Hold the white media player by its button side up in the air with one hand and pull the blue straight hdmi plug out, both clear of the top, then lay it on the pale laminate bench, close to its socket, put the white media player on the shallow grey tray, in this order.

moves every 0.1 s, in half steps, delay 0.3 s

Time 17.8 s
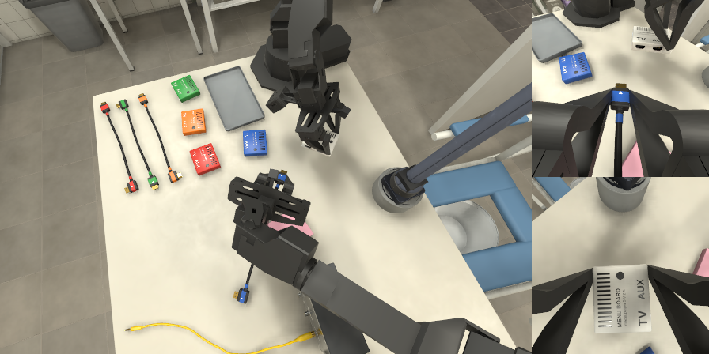C567 R537633325537588469456487411059 L508634304530569566592498460020

L499546531488514536500
L502556528488514532500
L502554519493510523500
L501546513
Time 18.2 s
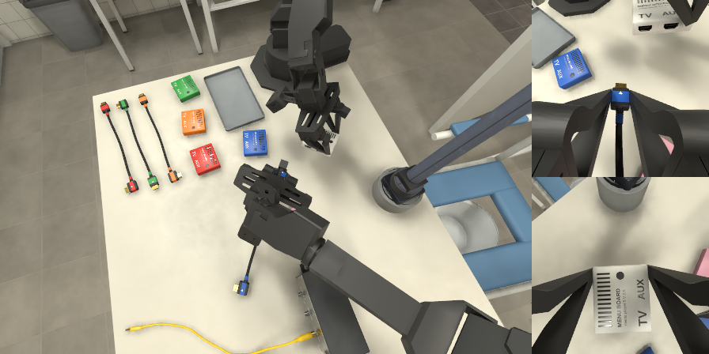C567 R537633325537588469456487411059 L508642309521579558587511452020

L501532506501502506500
L500524504
L502514504503500501509
hold
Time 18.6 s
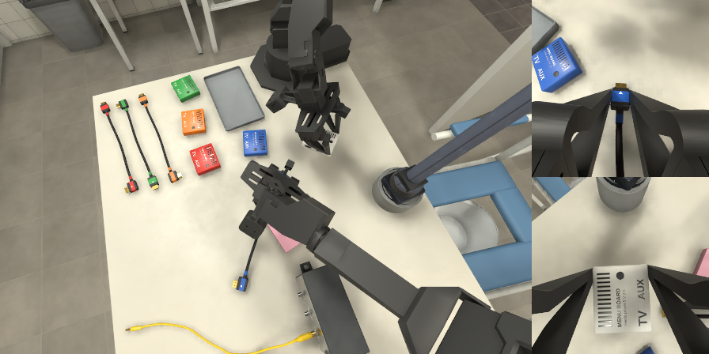C567 R537633325537588469456487411059 L509651311516583554584517448020

hold
hold
hold
hold
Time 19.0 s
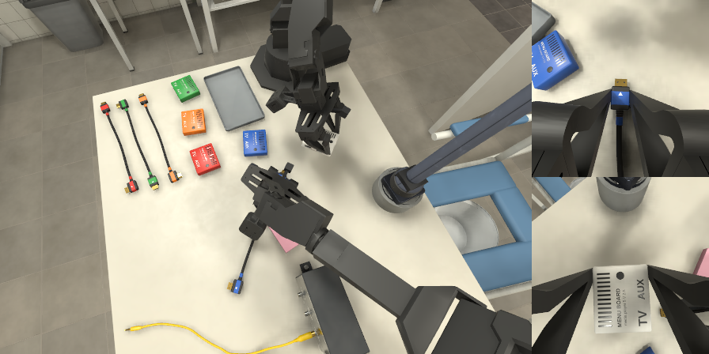C567 R537633325537588469456488411059 L508653311516582555584518449020

L503502503498502501513
hold
hold
hold
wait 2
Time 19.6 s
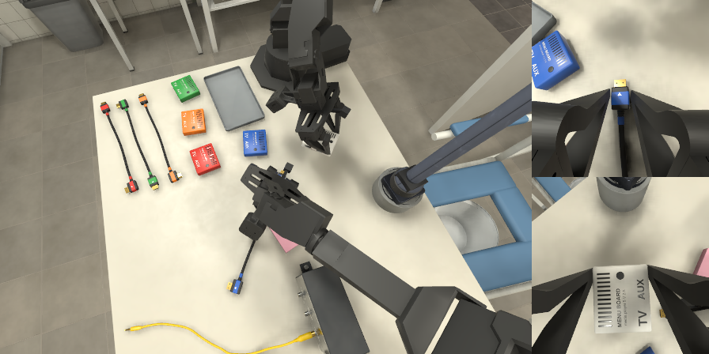C567 R537633325537588469456488411059 L508652311516582555584518449032

R489484505495506498500 L505484498501502502500
R468484517497514497500 L503450488503504503500
R439486530498524496500 L499414474506504504500
R412486544499532498500 L493378459
R396488556499538498500 L484344455508500507500
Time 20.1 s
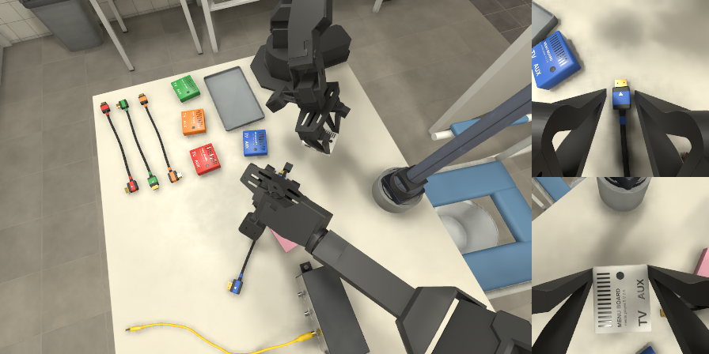C567 R536633326537588469454488412059 L508652310516582555584518449032

R388488564499542498500 L483326457
R386490569501542497500 L487328462509498511500
R384490570501544497500 L490334469
R383492571502544499500 L490348474508500514500
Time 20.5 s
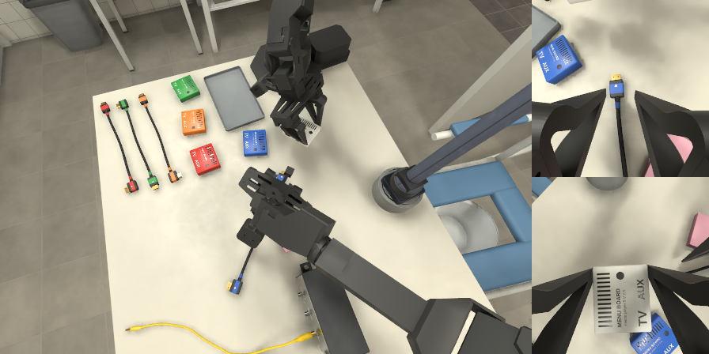C567 R521633334532588464438490422059 L508642304518582554584516448033

R383494571502544499500 L491362480
R382500569504544498500 L490380487
R378506564505544498500 L490400493510498513500
R387522560505540496500
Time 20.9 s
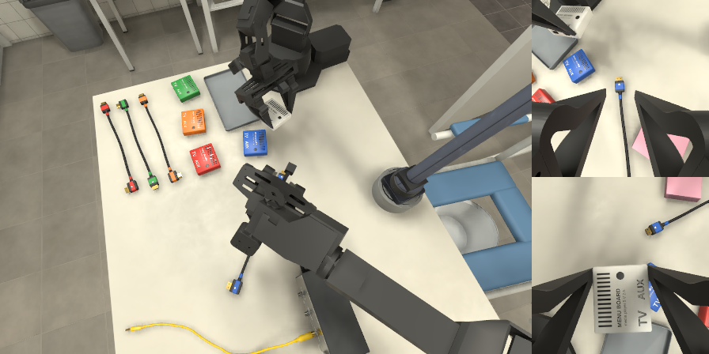C567 R503633344524588460422493438059 L507628299517582554584517448033

R407544555506534493500
R430554545504528494500
R451552533503520497500
R470542522501514497500
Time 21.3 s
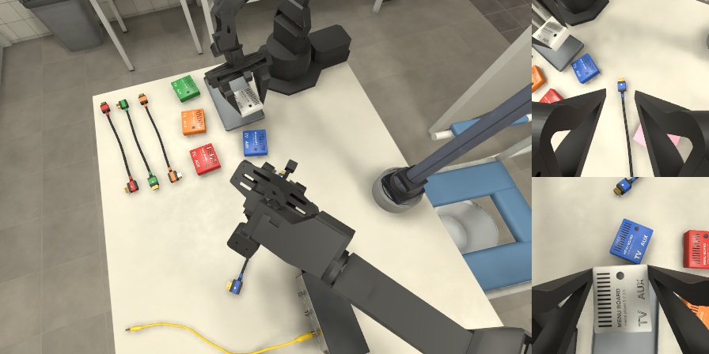C567 R486637354517589459411497455059 L507625298516582555584518448033

hold
hold
hold
R498502501
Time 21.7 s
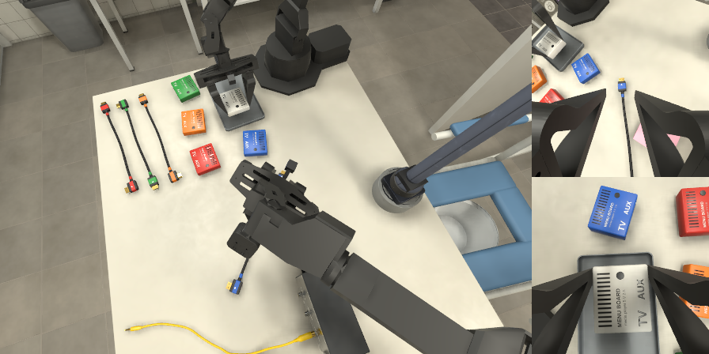C567 R480643358515590459407499462059 L507625298516582555584518448033

R503506501
R510512502500500500500
R512520503
R512526503501498497500
R507526501
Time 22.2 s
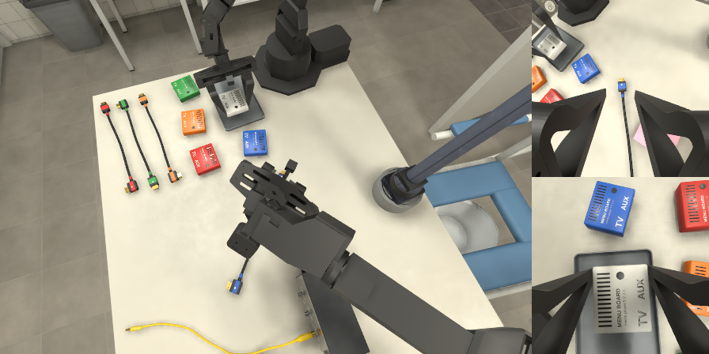C567 R480644358515590458407499463059 L507624298516582555584518448033

R504522500
R502518499
hold
hold
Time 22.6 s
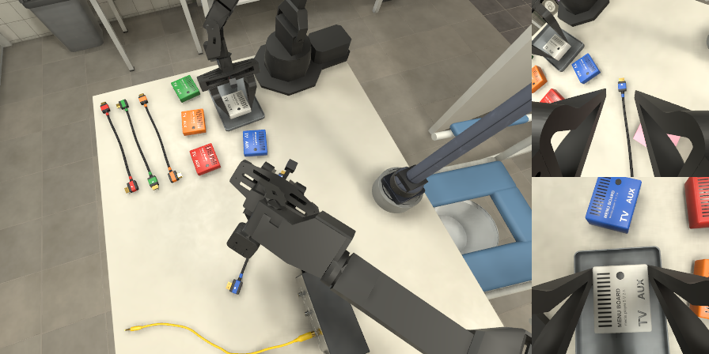C567 R481648359516590459407500462059 L507624298516582555584518448033

hold
R502502499498500501510
hold
hold
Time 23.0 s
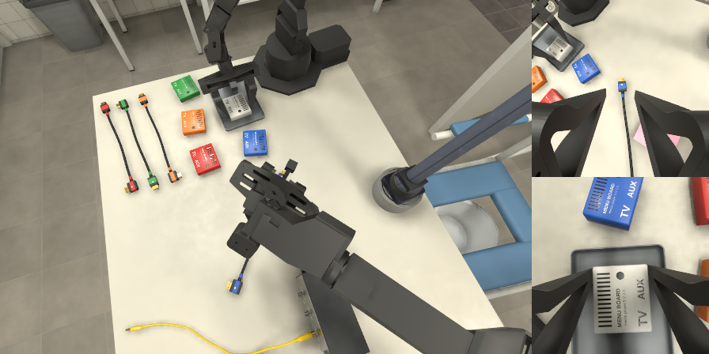C567 R481649359517590459407500463059 L507624298516582555584518448033

hold
R496496502
R487472506500502504500
R479444512499502507500
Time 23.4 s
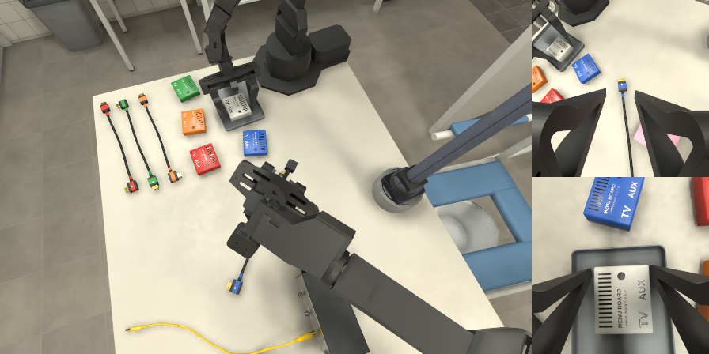C567 R481649359517589458407500462066 L507624298516582555584518448033

R471410513496502511500
R471392513
R478388514496500511500
R484392514
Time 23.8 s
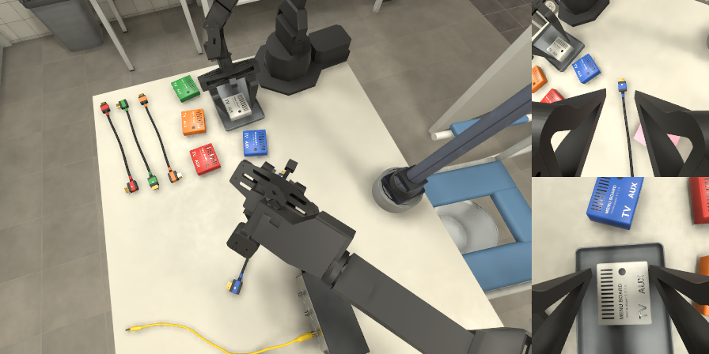C567 R480644361516590459407500463066 L507624298516582555584518448033

R489400514
R491408513
R491422509
R492438506498502505500
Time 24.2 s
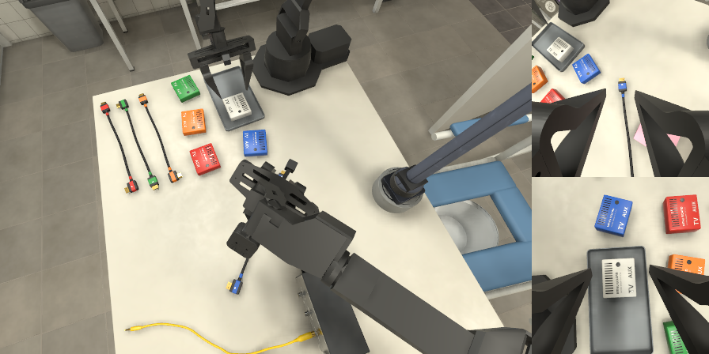C567 R478629363514590458407497463066 L507624298516582555584518448033

R493456503
R494470501
hold
hold
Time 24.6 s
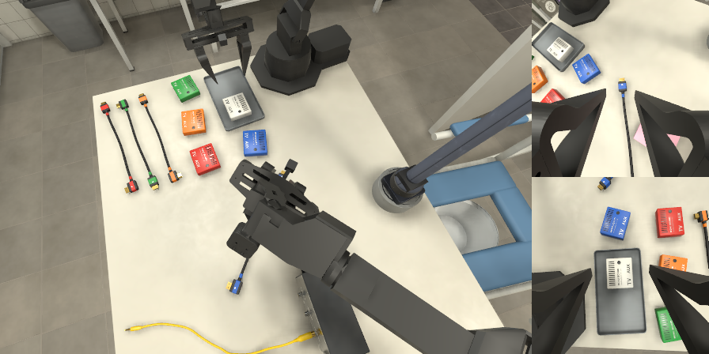C567 R478621364514590458407497463066 L507624298516582555584518448033

hold
hold
hold
hold
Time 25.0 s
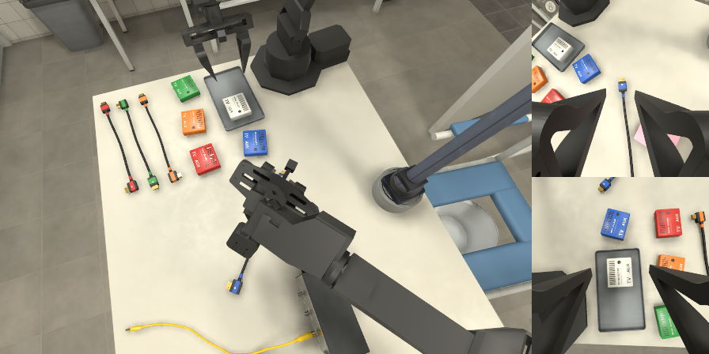C567 R478620364514590458407497463066 L507624298516582555584518448033

hold
hold
hold
hold
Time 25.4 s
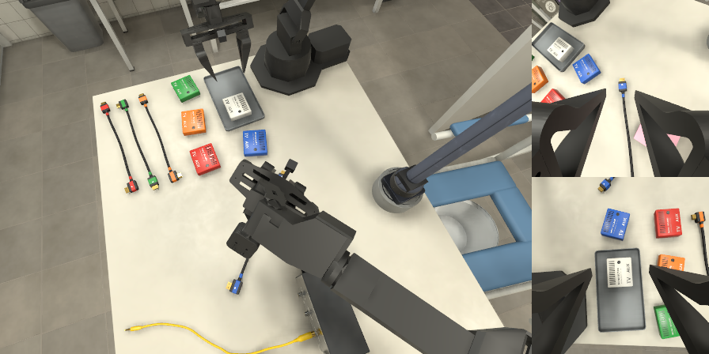C567 R478620364514590458407497463066 L507624298516582555584518448033

hold
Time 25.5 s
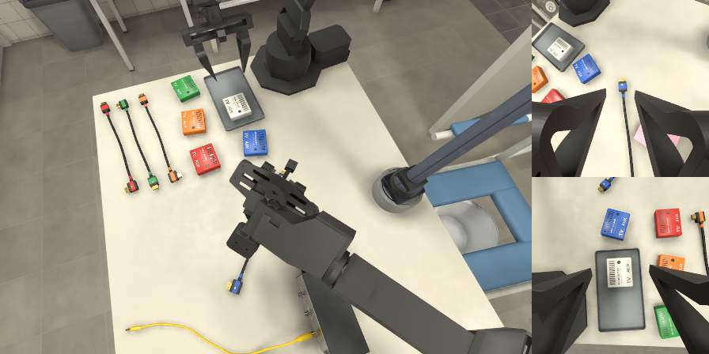C567 R478620364514590458407497463066 L507624298516582555584518448033

hold
hold
hold
hold
hold
hold
L498436501509500509500
hold
hold
hold
hold
hold
hold
hold
hold
hold
hold
hold
hold
hold
hold
hold
hold
hold
hold
hold
hold
hold
hold
hold
hold
hold
hold
hold
hold
hold
hold
hold
hold
hold
hold
hold
hold
hold
hold
hold
hold
hold
hold
hold
hold
L498440501
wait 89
done
